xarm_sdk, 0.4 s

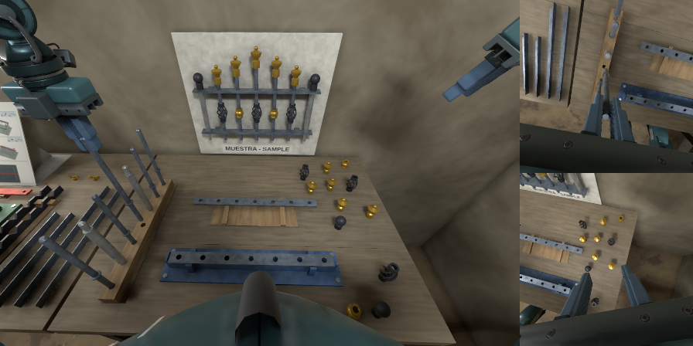R 491 -376 419, 38 17 -91, 42 -91 0, 44. L 447 340 331, 1 0 -100, -2 -100 0, 11. Base. Head 0 43. Camera 112 0 565, 73 0 -69, 0 -100 0
right.set_servo_cartesian([490.6, -376.5, 419.3, -179.9, -24.5, 24.7])
right.set_gripper_position(339)
left.set_servo_cartesian([446.7, 339.9, 331.0, -179.8, -0.5, -1.0])
left.set_gripper_position(89)
base.move(0.0, 0.0, 0.0)
head.move(-0.1, 43.3)

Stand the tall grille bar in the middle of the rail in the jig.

right.set_servo_cartesian([490.6, -377.0, 418.9, -179.8, -24.5, 24.7])
left.set_servo_cartesian([426.6, 250.1, 346.0, -179.8, -0.7, -1.1])
left.set_gripper_position(0)
base.move(-0.2, 0.0, 0.0)
